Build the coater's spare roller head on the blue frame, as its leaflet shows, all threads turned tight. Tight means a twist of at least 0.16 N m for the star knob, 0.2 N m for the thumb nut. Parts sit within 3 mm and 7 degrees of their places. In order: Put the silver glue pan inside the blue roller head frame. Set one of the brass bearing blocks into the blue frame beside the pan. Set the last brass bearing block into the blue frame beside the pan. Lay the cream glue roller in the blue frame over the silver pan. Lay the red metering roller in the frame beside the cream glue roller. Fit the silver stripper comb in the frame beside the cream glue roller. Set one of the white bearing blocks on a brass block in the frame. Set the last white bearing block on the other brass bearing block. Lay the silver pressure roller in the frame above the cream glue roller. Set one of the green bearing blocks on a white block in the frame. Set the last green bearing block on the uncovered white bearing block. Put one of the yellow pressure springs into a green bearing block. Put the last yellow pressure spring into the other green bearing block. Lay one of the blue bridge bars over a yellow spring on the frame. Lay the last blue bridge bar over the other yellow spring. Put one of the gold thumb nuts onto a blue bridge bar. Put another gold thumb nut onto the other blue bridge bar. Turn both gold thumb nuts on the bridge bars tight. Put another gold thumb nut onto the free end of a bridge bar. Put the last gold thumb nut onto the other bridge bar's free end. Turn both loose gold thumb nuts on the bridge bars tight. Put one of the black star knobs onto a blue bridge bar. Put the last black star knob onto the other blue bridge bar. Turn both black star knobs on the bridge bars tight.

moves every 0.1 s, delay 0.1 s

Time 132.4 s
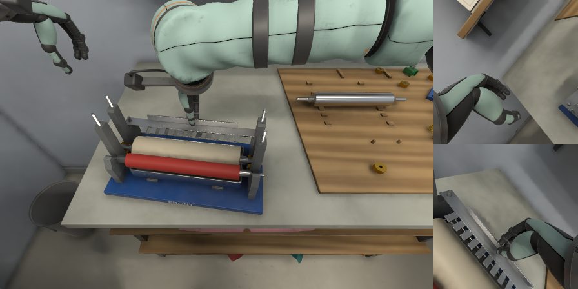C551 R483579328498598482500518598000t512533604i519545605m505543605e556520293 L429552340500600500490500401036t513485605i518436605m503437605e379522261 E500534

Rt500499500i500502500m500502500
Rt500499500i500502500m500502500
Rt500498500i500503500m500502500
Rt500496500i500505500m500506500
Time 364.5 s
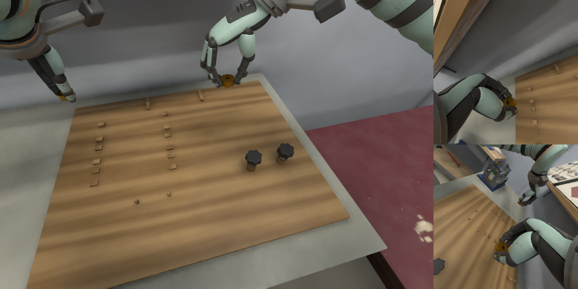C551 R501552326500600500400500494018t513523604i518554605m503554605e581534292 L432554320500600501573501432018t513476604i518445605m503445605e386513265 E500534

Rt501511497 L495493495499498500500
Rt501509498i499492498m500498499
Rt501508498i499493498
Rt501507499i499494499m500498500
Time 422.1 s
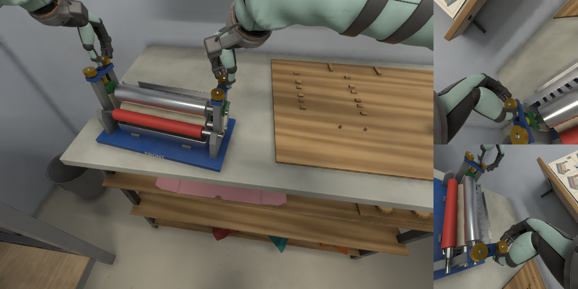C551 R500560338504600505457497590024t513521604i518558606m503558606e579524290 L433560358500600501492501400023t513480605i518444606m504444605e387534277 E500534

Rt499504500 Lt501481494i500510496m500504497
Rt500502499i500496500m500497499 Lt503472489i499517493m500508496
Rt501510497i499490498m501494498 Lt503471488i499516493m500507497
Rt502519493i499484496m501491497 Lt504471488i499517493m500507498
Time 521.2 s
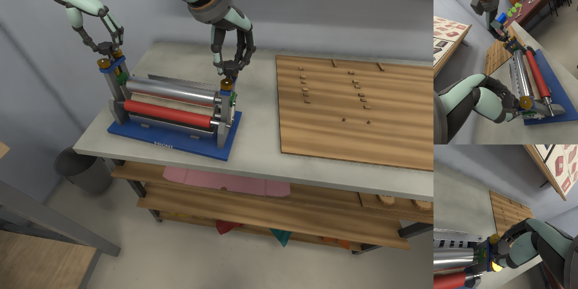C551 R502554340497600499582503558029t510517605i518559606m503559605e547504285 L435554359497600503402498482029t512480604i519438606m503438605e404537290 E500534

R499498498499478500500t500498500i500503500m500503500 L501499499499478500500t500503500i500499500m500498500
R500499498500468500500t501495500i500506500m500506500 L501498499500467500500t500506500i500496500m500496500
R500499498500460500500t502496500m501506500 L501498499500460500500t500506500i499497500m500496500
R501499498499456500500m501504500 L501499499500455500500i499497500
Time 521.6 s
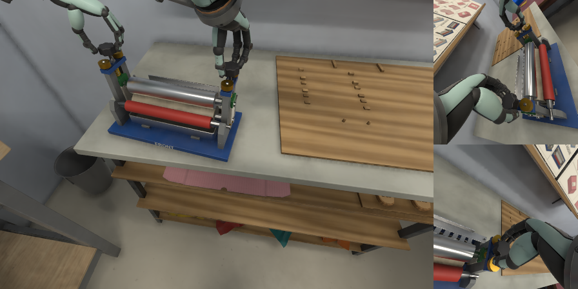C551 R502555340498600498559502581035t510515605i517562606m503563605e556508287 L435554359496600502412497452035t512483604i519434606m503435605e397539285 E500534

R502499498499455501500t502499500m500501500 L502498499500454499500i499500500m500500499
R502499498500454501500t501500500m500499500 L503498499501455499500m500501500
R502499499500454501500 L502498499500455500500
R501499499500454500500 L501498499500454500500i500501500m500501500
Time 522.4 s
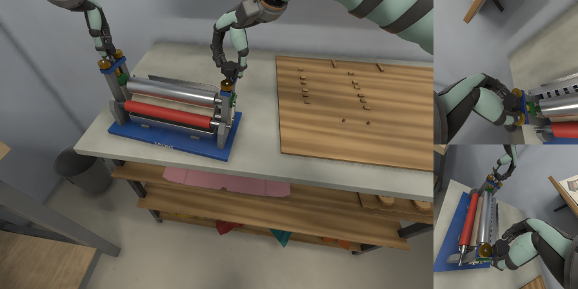C551 R502554340502600497431503572041t512512605i518566605m503566605e580533292 L435554360498600496532497405041t512487604i518433606m503434605e397527283 E500534

R501499498501454500500 L501498499500454500500
R500499498500456500500 L500498499500455500500
R500499498500463500500 L500498498500463500500
R500499498501472500500 L500498498500473501500
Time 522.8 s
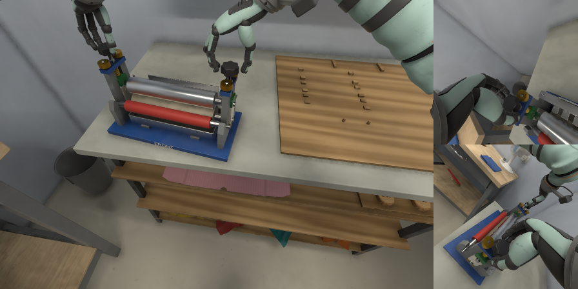C551 R503555340503600499401503511041t512512605i518566605m503566605e574539295 L435554360501600496586497448041t512487604i518434606m503434605e412519288 E500534

R500498498501485500500 L500497498500485501500
L501498498501495500500
R500498498500499499500
L500498498500500500500
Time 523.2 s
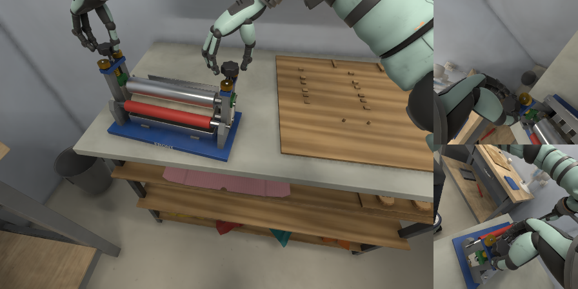C551 R503555340502600500401502485041t512512605i518566605m503566605e568540296 L435554360501600497596498472041t512487604i518434606m503434605e420517289 E500534

hold
L500499498
hold
Rt500503500i500497500m500497500 Lt501497500i500503500m500502500
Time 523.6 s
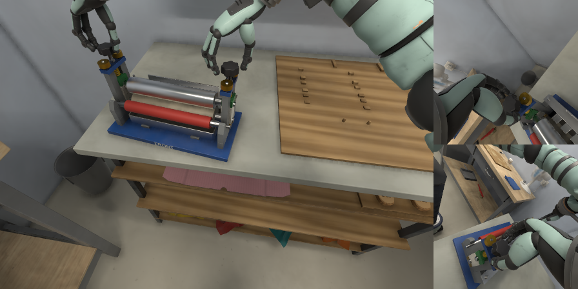C551 R503555340503600500401503484041t512512605i518566605m503566605e568539296 L435554360501600496596498472041t512487604i518434606m503434605e420517289 E500534

R501498498500501500500t500509500i500491500m500492500 L500498498500501500500t501492500i500509500m500508500
R501499499500503500500t500512500i500488500m500488500 L500498498500502500500t501488500i500513500m500512500
R500499499500505500500t500502500i500498500m500499500 L501499498500504500500t501500500i500506500m500508500
R500499499500507500500t501505499i500497499m500500499 L500499499500507500500t500497499i500500499m500497500
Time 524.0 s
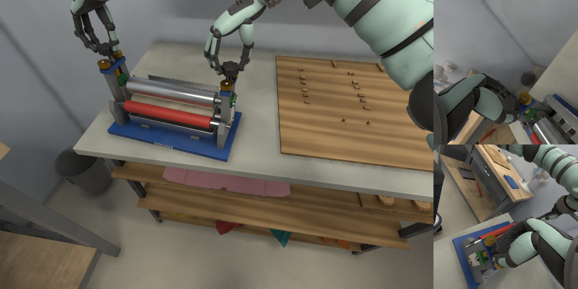C551 R503555340503600499401503488028t512518605i518560606m503559606e568539296 L435554360501600496595498470029t513483605i518441606m503442605e419517289 E500534

R500499499500511500500t502511497i500494498m500499498 L500499499500512500500t500492498i499503498m500495499
R500498499501517500500 L500499498500518500500t500486497i499505498m500498499
R500498499501528500500t502513497i499492498m500496499 L500498498500527500500i500506498
R499498499500537500500i499491498 L499498498500537500500t500487497i500508498m500504499
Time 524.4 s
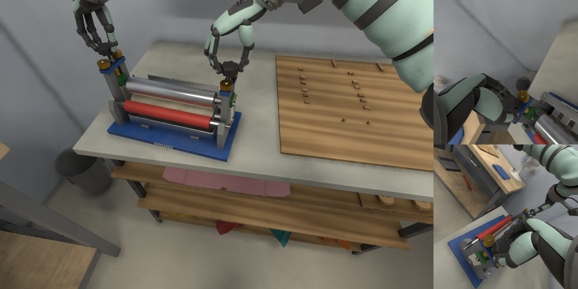C551 R502555340503600499401503510028t513519604i518560605m503560604e572539295 L435554360500600496586498449029t514482604i517441605m503439604e414519288 E500534

R499498499500544500500i499490498e516492494 L499498497500545499500i500509498
R499498499500549500500t501513497 L499498497500549499500
R499498499500551500500 L499498498500551500500t499489498i500510498
R499498499500551500500 L499498497501552500500t498489498
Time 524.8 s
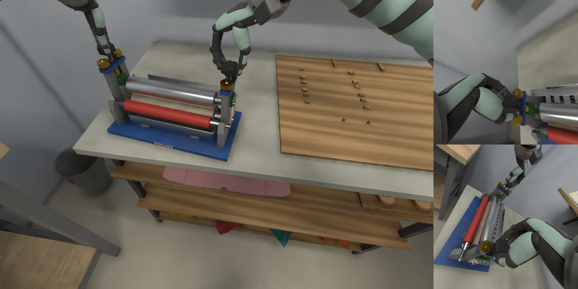C551 R502554340502600497430503571027t512519604i518559605m503559604e580534292 L436554360498600496534497406027t515481604i518441605m503441604e399526284 E500534

R499498499500551501500 L499498497501552499500
R499498500500551501500 L498498498500551499500
R499498500500551500500 L498498498500551500500
R499498500500551500500 L498498497500551500500
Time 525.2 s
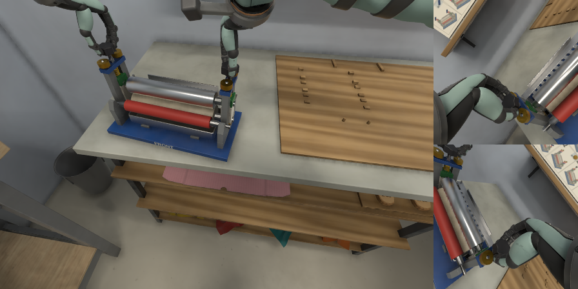C551 R502555340499600497500503600027t511519604i518558605m503559604e574520290 L435554359496600499458497409027t514480604i518440605m503440604e391535280 E500534

R500498499500551500500 L498499498500551499500
R500498499500550499500t504515497 L499499498500550499500
R500498499500542499500 L499498498500542500500
R500498499500531500500 L499498498500531500500t499492498i499513497m501505499
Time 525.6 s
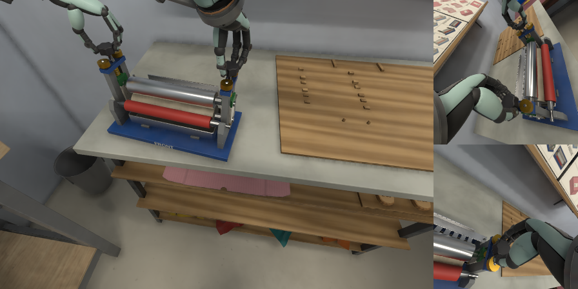C551 R503555340498600498568503573027t510518604i518558605m503558604e555507287 L435554359497600502407498462027t513479604i519439606m503439604e398539286 E500534

R500498499500517500500 L500498497500517501500
Rt506515497 L500499497500506501500
hold
R499498499 L499498498
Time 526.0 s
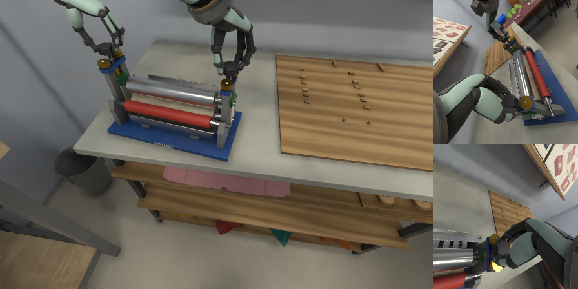C551 R503555340498600499582502557027t511518604i518558605m503558605e546504285 L435554359498600503401498484027t512479604i518440605m504439605e405537290 E500534

Lt502491498i499512497m500505499
hold
Rt504512498i499494499 Lt501493499i499509498m500504499
Rt501504500i500498500m500499500 L499498498500499500500t500498500i500503500m500501500
R499498499499498501500t500499500i500501500m500501500 L499498498500497500500t500501500i500499500m500499500
R499498499499493501500t500499500i500501500m500502500 L499499498500493500500t500501500i500499500m500498500
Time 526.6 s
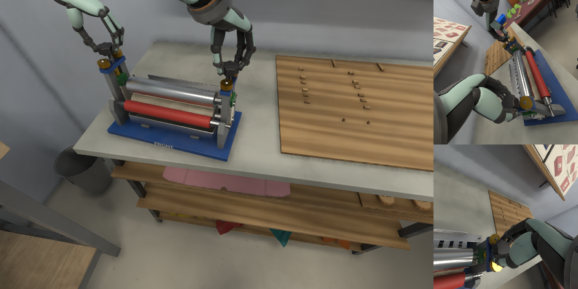C551 R503555340498600500582502557028t511518605i518558606m503559605e546504285 L435554359498600503401498483028t512480604i518440606m503439605e405537290 E500534

R499499498499488500500t501498500i500502500m500502500 L500499498500488500500t500502500i500499500m500498500
R499500498500478500500t501498500i500503500m500503500 L500499498500478500500t500503500i500498500m500498500
R500499498500468501500t500495500i500507500m500506500e533517511 L500499499500468500500t500506500i500496500m500496500
R501499498499461500500t501496500m500506500 L501498499500460500500i499496499m500495500e478498486
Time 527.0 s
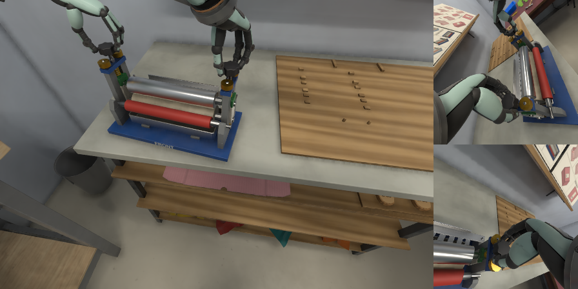C551 R502555340498600499569502572033t511516605i518561606m503561605e552505286 L435554359497600502407498464033t512482604i519436606m503436605e400539287 E500534

R501499499499456500500i500504500m501505500 L502498499500455500500
R501499498500454501500m500501501 L502498499500454500500t501502500i499499499m500499500
R501499498500454501500t501500500 L502498499500455499500i499501500m500502500
R502499499500454500500m500499500 L502498499500455499500
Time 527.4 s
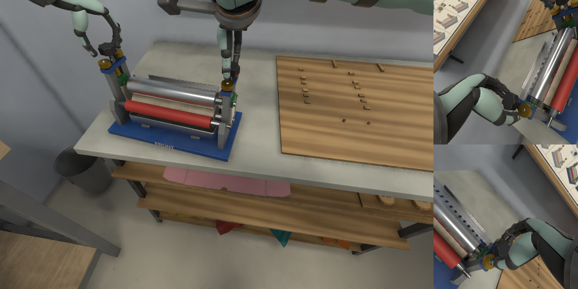C551 R502555340500600497511503599042t512512605i518566606m503567605e570517290 L435554359495600500448497415042t512486604i518433605m503432605e391536281 E500534

R501499499500454500500 L501498500500454500500t500501500
R501499498499455501500 L501498500500454500500
R501499498499454501500 L501498500500454500500
R501499498500454500500 L501498499500454500500
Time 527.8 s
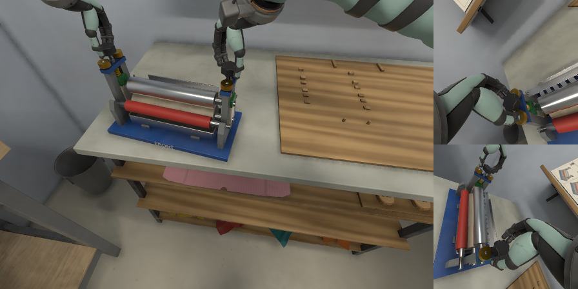C551 R502555340502600497445503583041t513512605i518566606m503566605e580530292 L435555360497600497515497401041t513487604i517434605m503434605e394529281 E500534

R501499499500454500500 L500499499500454500500
R500499498500454500500 L500499499500454500500
R500499498500455500500 L500498499500455500500
R501499498500463500500 L500497498500462501500
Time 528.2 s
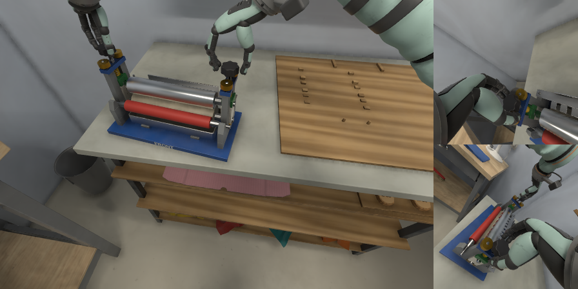C551 R502554340503600499404503528041t513512605i518566606m503566605e576539294 L435555360500600496575497434041t513487604i517434605m503434605e407521287 E500534

R500499498500473500500 L501497498500472501500
R500498498501485500500 L501497498500485500500
R500498498501495500500
hold
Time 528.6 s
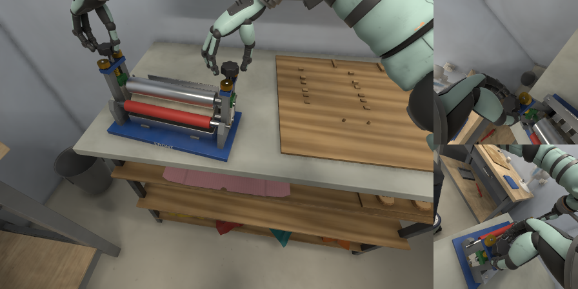C551 R503555339502600500401502485041t513512605i518566606m503566605e568539296 L435554360501600496596498472041t513488604i517434605m503434605e420517289 E500534

L500499498
hold
hold
R500499499500501500500t500506500i500493500m500495500 L500499498500501500500t500494500i500505500m500505500
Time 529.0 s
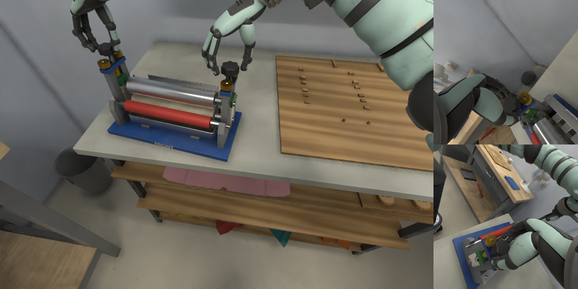C551 R503555339502600500401502485041t513512605i518566606m503566605e568540296 L435554360501600496596498472041t513488604i517434605m503434605e420517290 E500534

R500498499500502500500t500511500i500488500m500489500 L500499498500502500500t500489500i500511500m500511500
R501498499500504500500t500512500i500488500m500488500 L500498498500504500500t500488500i500512500m500512500
R501499498500507500500t500502500i500496500m500495500 L500498498501507500500t500499500i500499500m500499500
R500499498500512500500t500503499i500495499m500499500 L500498498501512500500t500495498i500499499m500496499
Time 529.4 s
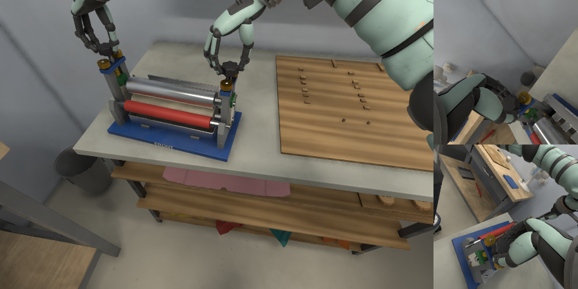C551 R503555340502600500401502488029t512518605i518560606m503559606e569539296 L435554360501600496595498469029t513483605i517442606m503442605e419517289 E500534

R500499499500518499500t502508498i499492498m500498499 L500499498500518500500t500490497i500502498m500497499
R500499499500528499500t503515496i499489497m500496498 L500499498500527500500t500487497i500505498m500501499
R500499499500537500500t503517496i499487497m500495498 L500498498500537500500t500486497i500507499m500504499
R500499499500544500500 L499498498500545500500
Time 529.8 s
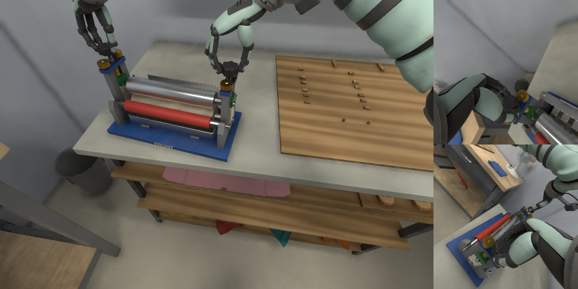C551 R502555339503600499401503517028t512518605i518559606m503558605e574539295 L435555360500600496583498444029t514482604i517441604m503439605e410520287 E500534

R500498499500549500500e511485494 L499498498500549500500i500508499
R499498499501551500500 L499498498500551500500t499488498
R499499499501552500500 L499498498500552499500
R500499499500552500500 L499498497500552499500
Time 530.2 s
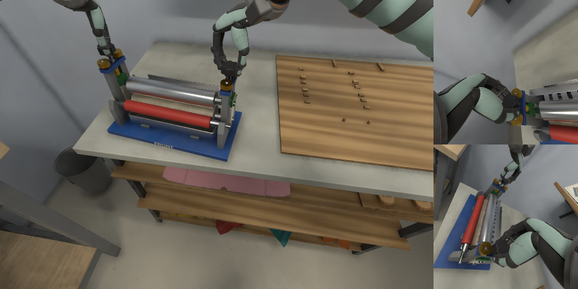C551 R502555340502600497437503577027t511518605i518558606m503558605e580531292 L436554360497600497525497403028t515481604i518440605m503440604e396528282 E500534

R500498499500551500500 L499498497500552500500
R499498499500551500500 L499498498500551500500
R500499499500551500500 L499498498500551499500t498490497i499510497m501505499
R500499499500551499500 L499498497500552499500
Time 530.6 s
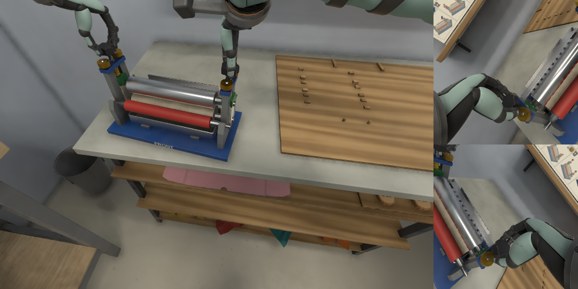C551 R502555340499600496510504599027t511518605i518558606m503558605e570517290 L435554359495600499450497414028t515480604i518439605m503439605e391536281 E500534

R500498499500550499500t505516497 L499498497500550499500
R500498499501542499500 L499498498501542499500
R500498499501531499500 L499498498501531500500
R499498499500517500500 L499498497500517501500
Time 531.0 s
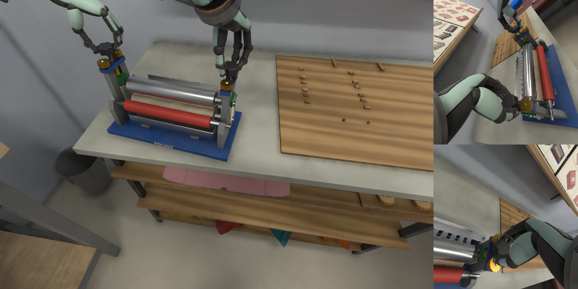C551 R503555340497600498573503569027t511518605i518557606m503558605e551505286 L435554359498600502405498469028t513479604i517439605m504439605e401539288 E500534

R499498499500506500500
L499498498500501500500t501491498i500511498
hold
Rt506516496
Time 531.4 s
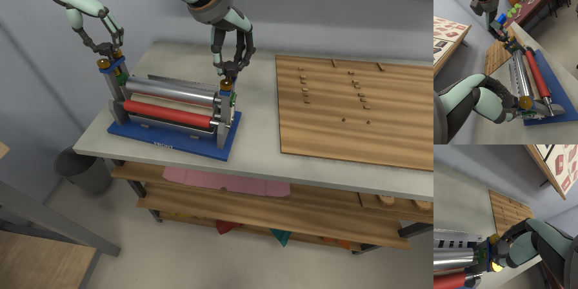C551 R503555340497600499582503556027t511518605i518558606m503558605e546504285 L435554359498600503401498483028t513479604i517439605m504439605e405537290 E500534

Rt505512497i499492497m500497499 Lt501493499i500508499m500505499
R499498499500499500500t502504500i500497500m500499500 L499498497500499501500t500498500i500503500m500502500
R499498499500497500500t500499500i500501500m500501500 L499498497500497501500t500501500i500499500m500499500
R499498499500494500500t500499500i500501500m500501500 L499498498500494500500t500501500i500499500m500499500
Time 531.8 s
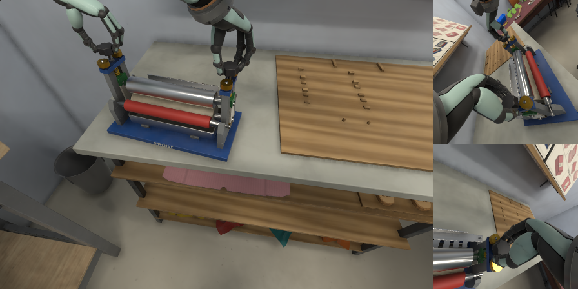C551 R503555340497600499582503557028t511518605i518558606m503558605e546504285 L435554359497600503401498483028t513480604i518439605m503439605e405537290 E500534

R499499498500489500500t500498500i500502500m500502500 L499499498500489500500t500502500i500498500m500498500
R499499498500478500500t500498500i500502500m500502500 L500499498500478500500t500503500i500498500m500498500
R500498498500468500500t500495500i500507500m500506500 L501499499500467500500t500504500i499497500m500497500e477501487
R501499498499460500500t501495500i500508499m501508500 L501498499500460500500i499498499m500497499
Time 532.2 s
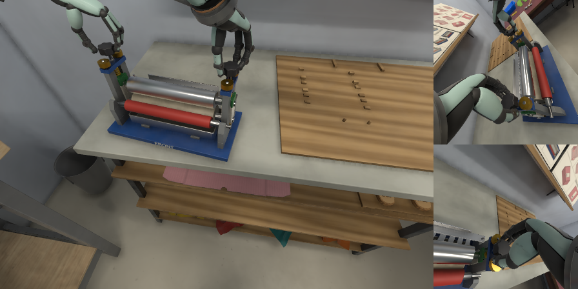C551 R502555340498600499569503572033t511516605i518561606m502561605e552506286 L435554359497600502407498464033t513482604i518436606m503436606e400539287 E500534

R501499499499456500500t502497500i500505499m501508499e542532512 L501498499500456499500i499498499m500499500
R501499499500455501500m501503499 L502498499500454499500
R501499498500454501500t501501500m500499500 L503498499500454500500t500502500i500501500
R502499498500454500500i500499500 L502499499500454500500t500502500
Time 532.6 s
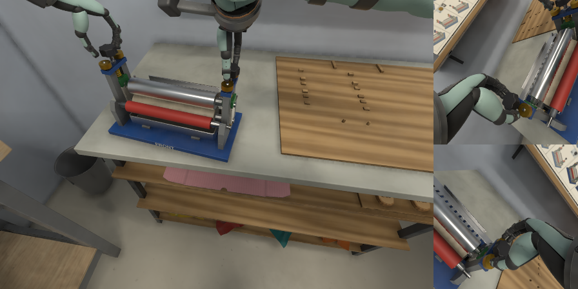C551 R502555340499600497512503599044t512512605i518567605m503569605e570517290 L435555360496600499448497415039t513484604i517433605m503434605e391536281 E500534

R502499499500454500500 L501498500501454500500t500503500
R501499499500454501500m500499500 L501498500501454500500
R501499498500454501500 L501498500500454500500
R501499498500454500500 L501498500500454500500
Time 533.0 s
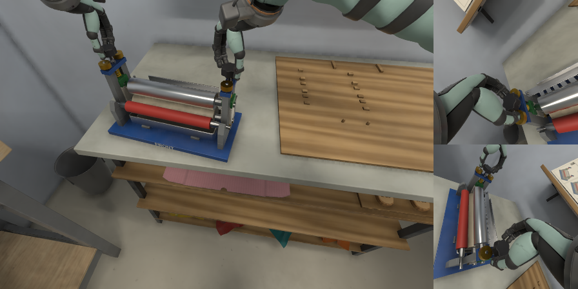C551 R502555340501600498444503583041t512512605i518566605m503567605e580531292 L435555360497600497515498401040t513487604i517434605m503434606e394529281 E500534

R501499499500454500500 L501498499500454500500
R501499499500454500500 L500499499500454500500
R500499498500455500500 L500498499500455500500
R500499498500463500500 L500498498500463500500
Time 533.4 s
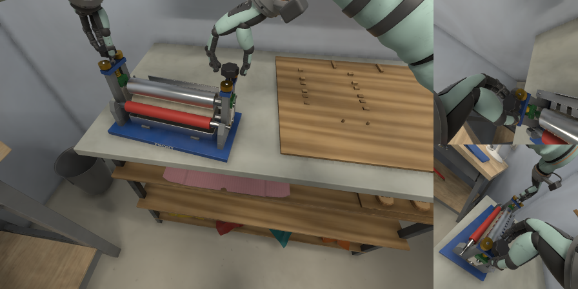C551 R503555340502600499404503528041t512512605i518566605m503566605e576539294 L435555360500600496576498435041t513487604i517434605m503434606e407521287 E500534

R500499498501473500500 L500497498500473500500
R500498498501485500500 L500497498500485500500
R500498498
hold
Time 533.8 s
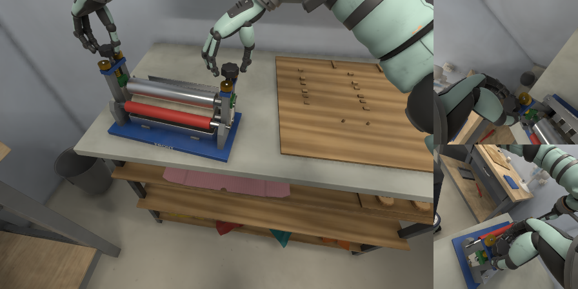C551 R503555340502600500401502485041t512512605i518566605m503566605e568540296 L435555360501600496596498472041t513488604i517434605m503434606e419517289 E500534

R500499498500500499500 L501499498500500500500
hold
hold
R501498499500501500500t500503500i500497500m500497500 L500498498500501500500t500497500i500502500m500503499
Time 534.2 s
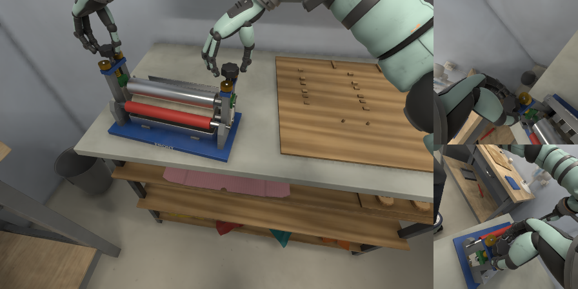C551 R503555340503600500401503484041t512512605i518566605m503566605e568540296 L435555360501600496596498472041t513488604i517434605m503434606e420517290 E500534

R501498499500503500500t500508500i500491500m500492500 L500498498500502500500t500491500i500508500m500509499
R500498498500505500500t500512500i500488500m500488500 L500498498500504500500t500488501i500511501m500512500
R500499498500506500500t500502500i500498500m500499500 L500499498500507500500t500497500i500508500m500508500
R500499499500511500500t501505499i499498499m500501500 L500499498500512500500t500498499i500498500m500497500
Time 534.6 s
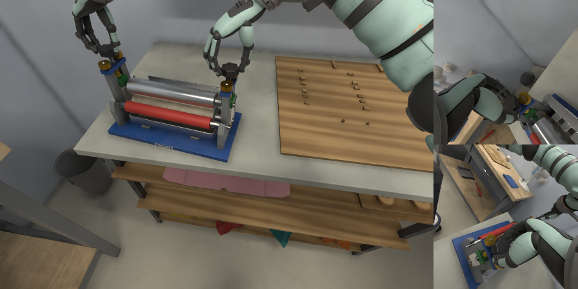C551 R503555340503600500401503489030t512517605i518560606m503560605e569540296 L435555360501600496595498469030t513484605i517440605m503441605e419517289 E500534

R500499499500518500500t502511497i499495498m500500499 L500499498500518500500t500492498i500500499m500497499
R500499499500528500500t503514497i499492498m500497499 L500499498500527500500t500487497i500503499m500499499
R500498499500537500500 L500499498500537500500i500505499
R499498499500544500500t502514497i500489498m500495499 L499499498500545500500t499486497i500508498m500505499
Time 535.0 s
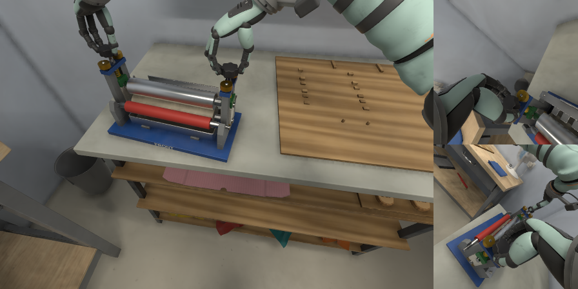C551 R502555340503600499402503517029t512519605i518561605m503560605e574540295 L435555360500600496582498443030t514482604i517440605m503439605e411520287 E500534

R498498499501549500500 L499499498500549499500i500509498m500506499
R498498499500551500500 L499499497501551499500
R499498500500551500500 L499498497501552499500
R499498500500551500500 L499498498500551500500
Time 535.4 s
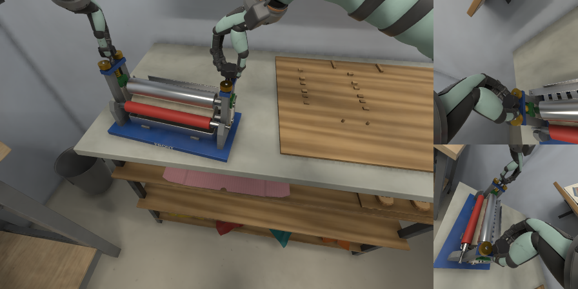C551 R502555340502600497437503578028t512519605i519559605m503559605e580531292 L436555360497600497525498403028t514481604i518440605m503440605e395528282 E500534

R499498499500551500500 L498498498500551500500
R500498499500551500500 L498498497500551499500
R499498500500551500500 L498498497500551499500
R499498499500552499500 L498499498500552500500
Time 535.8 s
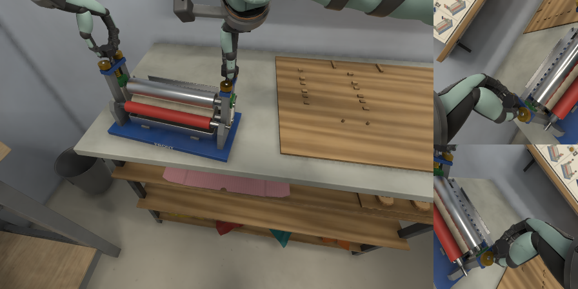C551 R502555340499600497510503599028t511518605i519559605m503558605e570516290 L435555360496600499450497414028t514480604i518439605m503440605e391536281 E500534

R500498499500550499500t505515496i499492498m501498499 L499499498500550500500
R500498499500542499500 L499498498500542499500t499490498i499512498m501507498
R500498499500531499500 L499498498500531500500
R499497499500517500500 L500499497500517500500
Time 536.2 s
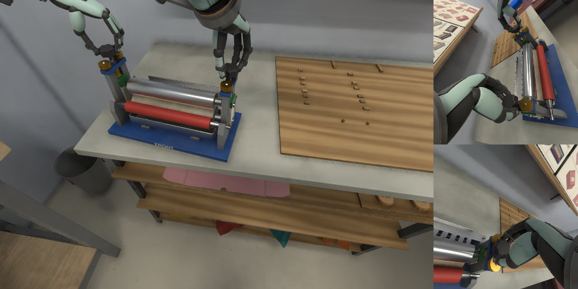C551 R503556341497600498573503568028t511518604i518559605m504559605e551505286 L435555360497600502405498468028t514479604i518439606m503439606e401539288 E500534

L499499497500506500500
hold
L499499498500500501500
hold
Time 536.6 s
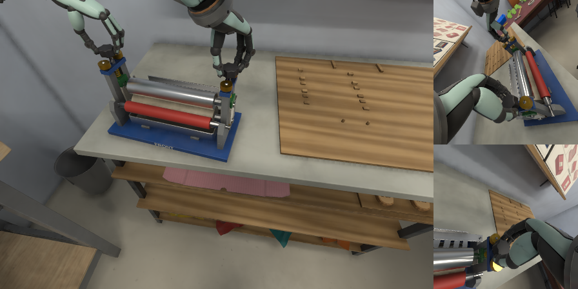C551 R502556341497600499583503556028t511518604i518559605m504559605e546504285 L435555360498600503401499484028t513480604i517439606m503439606e405538290 E500534

Rt504512498i499493498 Lt501492498i500508498m501505498
R499498499500499500500t501504500i500498500m500499500 L499499498500499500500t500497499i500503499m500502499
R499498499500497500500t500499500i500501500m500501500 L499499498500497500500t500501500i500499500m500499500
R499498499499494500500t500499500i500501500m500502500 L499498497500494500500t500501500i500499500m500499500
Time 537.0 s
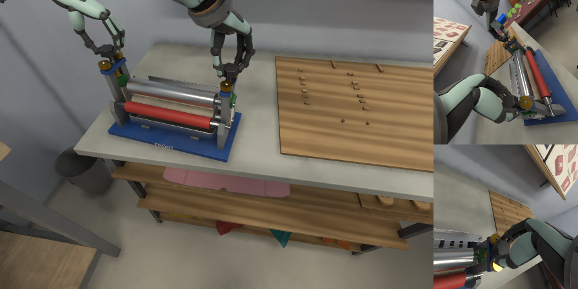C551 R502555341497600500582502557029t510517605i518559605m504559605e546504285 L435555360498600503402498483029t513480604i518439606m503439605e405538290 E500534

R499498499499489500500t500498500i500502500m500502500e510509506 L499498498500489500500t500502500i500498500m500498500
R500498498499478500500t501498500i500503500m500503500 L500499499499478500500t500503500i500498500m500498500
R500499498499467500500t501495500i500506500m500505500 L501499499499467500500t500506500i499495500m500496500
R500499498500460500500t501496500i500505500m500505500 L501498498500460500500
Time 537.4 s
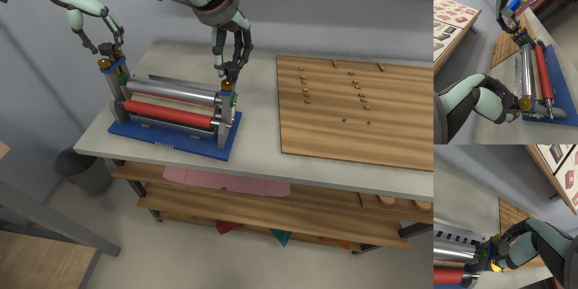C551 R502555340498600498564503576034t511515605i518562605m504562605e552506286 L435555359497600502409498458035t513482604i518435606m503436606e400539287 E500534

R501499498500456500500t501498500m500503500 L501498498500455500500t500504500i499498499m500498499
R502498498500455501500t501499500 L502498499500454500500i500500499
R502499498500454501500t501500500 L502498500500455500500i501501500m501501500
R502499499500454500500 L502498500501454500500i501501500
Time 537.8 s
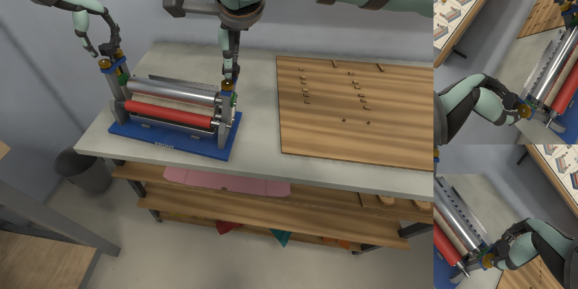C551 R502555340500600497503503600041t512512605i518566605m504566605e570516290 L435555359496600499455497411041t513487604i517432605m503433605e391536281 E500534

R501499499499455500500 L501498499501454500500
R500499498499454501500 L500498499500454499500i500501500
R501499498500454501500 L500498499500454499500e523481511
R502500498500454500500 L501498499500454500500
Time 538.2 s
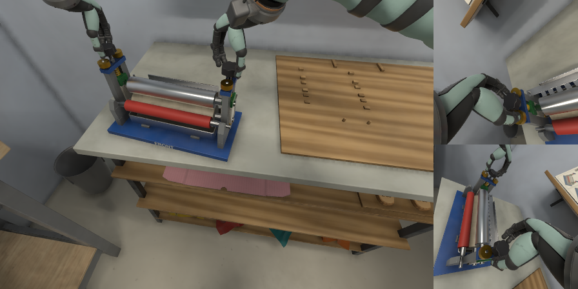C551 R502555340502600498438503578041t512512605i518566605m504566605e580529291 L435555360498600497524497403041t513487604i518433605m504434605e394529281 E500534

R501500498500454500500 L501498499500454500500
R501499499500454500500 L501498499500454500500
R501499499500455500500 L500499498500455500500
R500499498500463500500 L500498498500463500500
